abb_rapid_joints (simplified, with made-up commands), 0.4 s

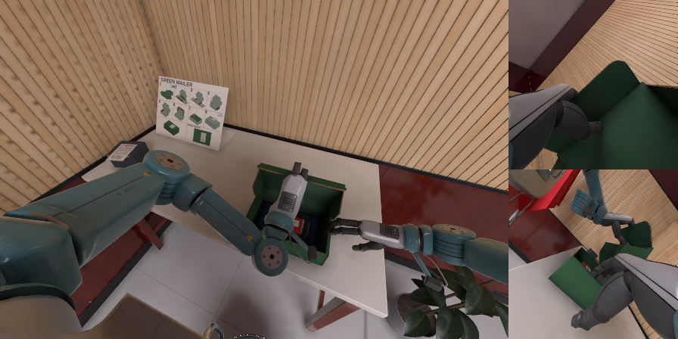R joints 83 44 -117 80 2 42 55, 471 -123 845, 7 50 -86, 0 87 50, 80, tips 15 -1 124, 21 95 126, 4 95 125. L joints 74 20 -113 112 -47 -107 105, 512 42 1008, 94 -1 -34, -34 -1 -94, 2, tips 15 -41 122, 21 -59 126, 4 -58 127. Torso joints 304. Base. Head 22 44. Camera 144 30 1364, 67 27 -69, 37 -93 0
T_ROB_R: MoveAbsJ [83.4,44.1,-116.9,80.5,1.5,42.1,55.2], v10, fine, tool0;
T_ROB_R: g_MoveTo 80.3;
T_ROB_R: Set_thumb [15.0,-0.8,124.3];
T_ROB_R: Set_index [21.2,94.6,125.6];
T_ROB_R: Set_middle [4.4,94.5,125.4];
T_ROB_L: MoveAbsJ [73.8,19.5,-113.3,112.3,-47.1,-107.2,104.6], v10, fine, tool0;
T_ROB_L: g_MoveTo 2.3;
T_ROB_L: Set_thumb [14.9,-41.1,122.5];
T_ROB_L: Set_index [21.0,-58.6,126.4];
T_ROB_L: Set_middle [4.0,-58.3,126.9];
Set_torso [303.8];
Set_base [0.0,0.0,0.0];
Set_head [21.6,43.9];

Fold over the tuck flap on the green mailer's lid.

T_ROB_R: MoveAbsJ [83.7,43.2,-118.2,80.1,0.6,40.7,56.0], v20, fine, tool0;
T_ROB_R: g_MoveTo 65.6;
T_ROB_R: Set_thumb [15.2,-0.3,124.2];
T_ROB_R: Set_index [21.8,85.9,126.9];
T_ROB_R: Set_middle [4.4,88.1,125.6];
T_ROB_L: MoveAbsJ [69.0,19.7,-111.3,108.0,-50.5,-104.0,105.0], v60, fine, tool0;
T_ROB_L: g_MoveTo 22.3;
T_ROB_L: Set_thumb [15.2,-26.7,124.5];
T_ROB_L: Set_index [21.1,-64.6,125.2];
T_ROB_L: Set_middle [3.9,-64.9,124.9];
Set_head [21.5,43.9];
